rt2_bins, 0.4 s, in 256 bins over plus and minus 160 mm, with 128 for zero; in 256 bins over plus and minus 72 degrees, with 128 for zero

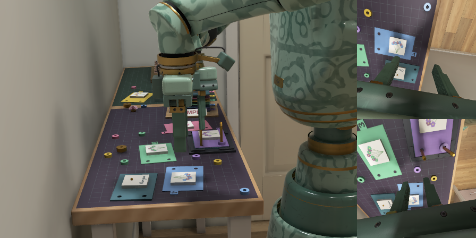R 407 160 78, 0 17 -99, -100 4 0, 29. L 460 331 113, 0 -1 -100, 22 98 -1, 66. Base. Camera 589 1147 406, -15 -94 -30, -98 17 -5

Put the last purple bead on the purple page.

0 127 129 117 128 128 121 189 128 128 128 128 128 128 101 128 128 128
